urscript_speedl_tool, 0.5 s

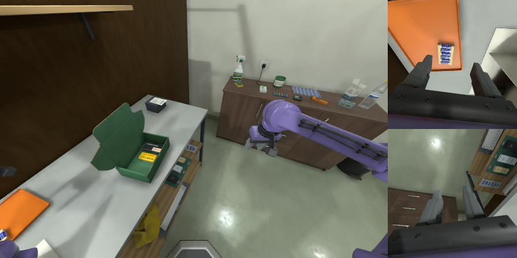R 255 438 347, 0 98 21, -100 0 0, 39. L -653 483 96, -18 95 -25, 81 -1 -59, 73. Base. Head 0 44. Camera 620, 0 69 72, 100 0 0

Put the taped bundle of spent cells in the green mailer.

speedl(in_tool([0.000, 0.000, 0.000, 0.00, 0.00, 0.00]), a=5) # right
rq_move(150) # right
speedl(in_tool([-0.047, -0.030, 0.061, -0.04, 0.00, -0.11]), a=5) # left
rq_move(57) # left
set_base([0.000, 0.000, 0.000])
set_head([0.00, 0.00])
